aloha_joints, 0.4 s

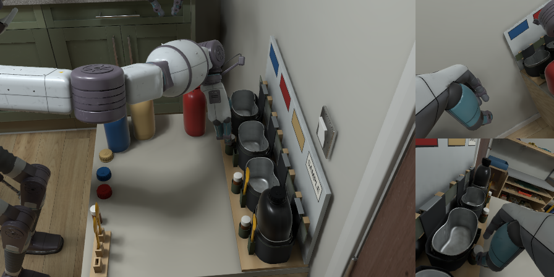R joints 124 11 -112 76 -106 100 -21, 852 -29 100, 24 0 -97, 0 -100 0, 20, tips 22 30 153, 23 86 154, 9 54 91. L joints 122 85 -83 131 59 -70 57, 630 388 284, 15 2 -99, -98 -11 -15, 23, tips 21 -36 153, 29 -80 155, 5 -80 155. Torso joints 416. Base. Camera 816 -1060 1102, -2 71 -70, 100 4 1
[2.125, 1.482, -1.443, 2.289, 1.037, -1.230, 0.995, 0.20, 0.021, -0.036, 0.153, 0.029, -0.080, 0.155, 0.005, -0.080, 0.155, 2.166, 0.192, -1.948, 1.325, -1.857, 1.743, -0.364, 0.17, 0.022, 0.030, 0.153, 0.023, 0.086, 0.154, 0.009, 0.054, 0.091, 0.416, 0.000, 0.000, 0.000]

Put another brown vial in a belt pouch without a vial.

[2.125, 1.482, -1.443, 2.289, 1.037, -1.229, 0.994, 0.20, 0.021, -0.036, 0.153, 0.029, -0.081, 0.155, 0.005, -0.080, 0.155, 2.263, 0.416, -1.983, 1.685, -1.932, 1.685, -0.498, 0.11, 0.022, 0.035, 0.153, 0.023, 0.083, 0.154, 0.008, 0.054, 0.093, 0.416, 0.000, 0.000, 0.000]
